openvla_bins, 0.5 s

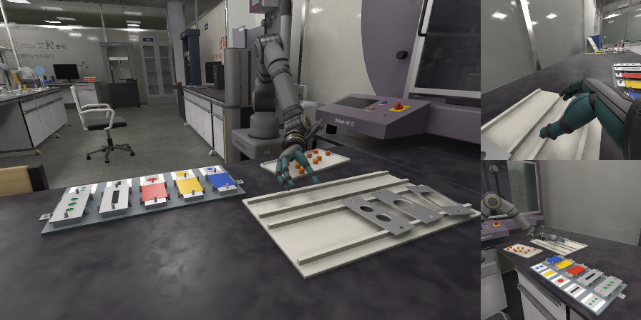R 144 50 576, 34 79 -51, -87 6 -49, 67, tips 13 -1 105, 18 79 105, 4 79 106. Base. Camera 1112, -1 -94 -35

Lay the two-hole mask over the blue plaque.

210 143 94 128 124 127 213 128 128 128 128 128 128 128 128 128 128 128 128
